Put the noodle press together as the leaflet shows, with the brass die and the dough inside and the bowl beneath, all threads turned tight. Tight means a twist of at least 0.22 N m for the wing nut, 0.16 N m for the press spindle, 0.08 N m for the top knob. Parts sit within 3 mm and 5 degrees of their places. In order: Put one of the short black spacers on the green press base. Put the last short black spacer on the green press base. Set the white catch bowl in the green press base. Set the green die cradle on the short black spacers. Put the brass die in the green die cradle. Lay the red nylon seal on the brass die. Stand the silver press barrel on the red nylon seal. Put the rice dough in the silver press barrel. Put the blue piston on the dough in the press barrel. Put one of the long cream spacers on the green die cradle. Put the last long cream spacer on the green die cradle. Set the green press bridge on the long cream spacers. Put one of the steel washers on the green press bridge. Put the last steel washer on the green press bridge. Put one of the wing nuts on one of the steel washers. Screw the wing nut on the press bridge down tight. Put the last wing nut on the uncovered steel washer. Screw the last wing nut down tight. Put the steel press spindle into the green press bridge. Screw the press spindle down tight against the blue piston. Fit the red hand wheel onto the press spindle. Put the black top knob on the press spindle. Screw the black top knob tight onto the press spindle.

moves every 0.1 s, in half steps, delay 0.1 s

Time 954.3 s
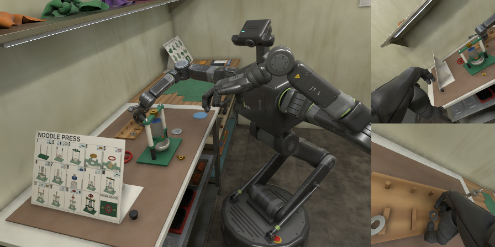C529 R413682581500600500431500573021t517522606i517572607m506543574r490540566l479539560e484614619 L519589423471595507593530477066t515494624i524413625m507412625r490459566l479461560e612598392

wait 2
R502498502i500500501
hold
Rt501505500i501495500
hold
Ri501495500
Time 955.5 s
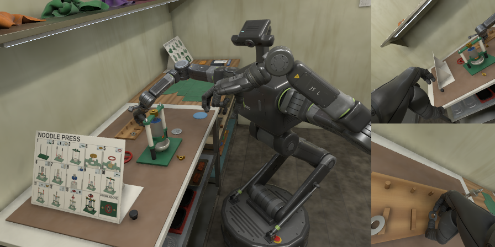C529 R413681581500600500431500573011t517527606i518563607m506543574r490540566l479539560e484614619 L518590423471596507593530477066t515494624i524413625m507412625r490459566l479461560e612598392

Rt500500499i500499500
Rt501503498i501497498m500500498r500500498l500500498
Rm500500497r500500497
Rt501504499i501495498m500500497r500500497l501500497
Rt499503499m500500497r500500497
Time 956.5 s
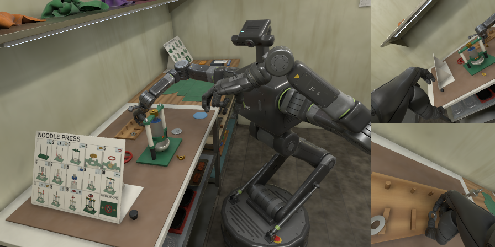C529 R413681581500600500431500573010t518529607i518563608m506543568r490540560l479539555e484614619 L518590423471596507593530477066t515494624i524413625m507412625r490459566l479461560e612598392

R509438479500486500500
R520422453500474500500t500503498m500501498r500501499l500501499
R527420432500466500500
R531422419500462500500
R532426411498460500500e492474487
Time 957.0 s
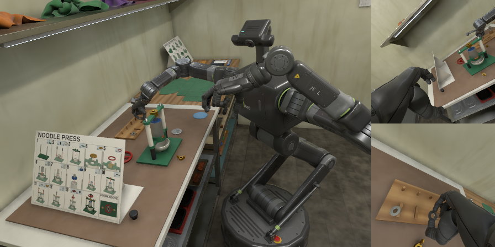C529 R417665571500600500418500558010t517529607i518563608m506544564r490541558l478541553e485611620 L519589423471596507593530477066t515494624i524413625m507412625r490459566l479461560e612598392

R532430411500462500500e487470478
R532430411500462500500e484472474
R532428411500462500500e484474472
R530426411498460500500e483470468
R528422411498460498500e484464460
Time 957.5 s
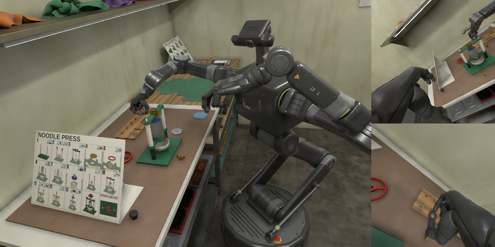C529 R425646547500600500404500526010t518529607i518563608m506544564r490542558l478541553e482604615 L518590423471596507593530477066t515494624i524413625m507412625r490459566l479461560e612599392

R526422414500462498500e482466456
R525424414500462500500e484466456
R526430408498462500500e485462450
R529438405498462500500
R535448402500462500500
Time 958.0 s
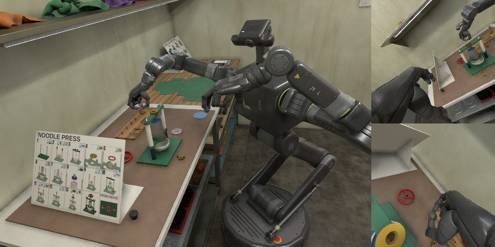C529 R432628524500600500400500492010t518529607i518563608m506544564r490542558l478541553e478595603 L519589423471596507593530477066t515494624i524413625m507412625r490459566l479461560e612598392

R538458398500460500500
R542468395498462500500
R541480402498464500500e489482437
R534496421498470500500
R523510450498480500500
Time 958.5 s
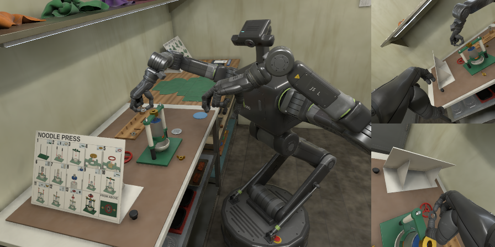C529 R442619497500600500409500459010t518529607i518563608m506544564r490542558l478541553e474589586 L519590423471596507593530477066t515494624i524413625m507412625r490459566l479461560e612598392

R511512478498490500500
R503504495
hold
hold
hold
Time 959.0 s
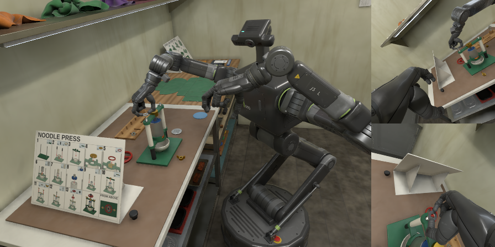C529 R444622492500600500412500453010t518529607i518563608m506544564r490542558l478541553e473589582 L519590423471595507593530477066t515494624i524413625m507412625r490459566l479461560e612598392

hold
hold
R501498504
R501498506
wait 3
R500500502
R500504502
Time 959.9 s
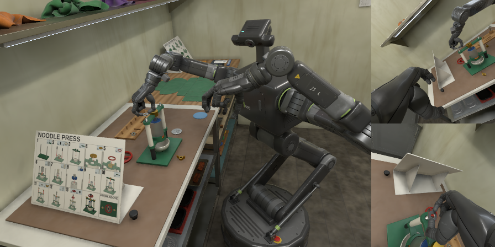C529 R444622493500600499412500453010t518529607i518563608m506544564r490542558l478541553e473589583 L519590423471595507593530477066t515494624i524413625m507412625r490459566l479461560e612598392

R500508502
R502510502
R502510502
R502510502
R500510502
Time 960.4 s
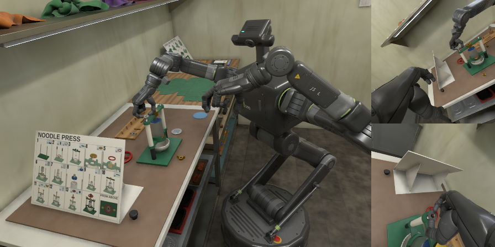C529 R444624493500600499412500453010t518529607i518563608m506544564r490542558l478541553e472590583 L519590423471595507593530477066t515494624i524413625m507412625r490459566l479461560e612598392

R500510502
R501510504
R503510504
R502510502
R500510502
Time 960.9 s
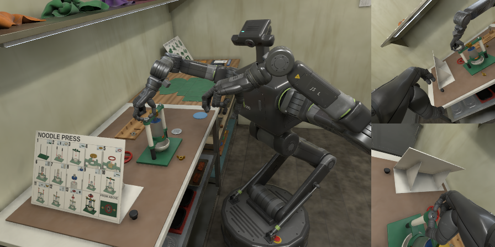C529 R444627493500600499412500453010t518529607i518563608m506544564r490542558l478541553e472592583 L519590423471595507593530477066t515494624i524413625m507412625r490459566l479461560e612598392

R500510502
R502508502
hold
hold
hold
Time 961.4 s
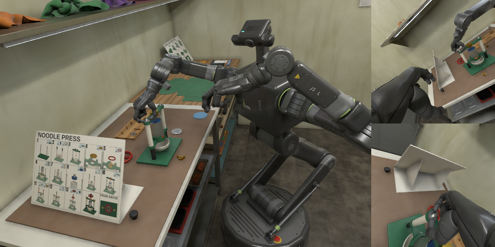C529 R444630493500600499412500453010t518529607i518563608m506544564r490542558l478541553e472593583 L519590423471595507593530477066t515494624i524413625m507412625r490459566l479461560e612598392

Rt499502499i500497499
Rt500501500i500499500
Rt500499500i500501500
R501498504t500498500i500502500
Rt500497500i500503500
Rt499493501i499508499m500499504r500500502l500499502
Rt499495500m500500506r500500504l501498503
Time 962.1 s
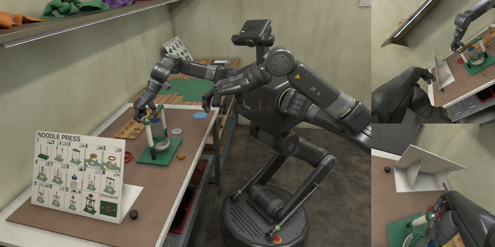C529 R444630493500600499412500453013t517527607i518565608m506544564r490542558l478541553e472593584 L519590423471595507593530477066t515494624i524413625m507412625r490459566l479461560e612598392

Rt500497499m500499507r500499503l501498503
Ri500501500m500500506l501499503
Rr500500502l500500502
Rr500500502l500500502
Rm500500501l500500502
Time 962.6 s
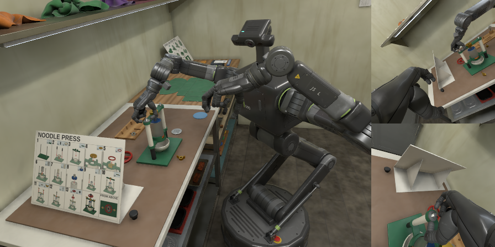C529 R444630493500600499412500453020t517522606i517572608m506543574r490541562l479539557e472593584 L519590423471595507593530477066t515494624i524413625m507412625r490459566l479461560e612598392

Rr500500502
Rl500500501
Rr500500502
R500496502
R495482509502502500500
R484466518502504502500
R463466539506512503500e508484513
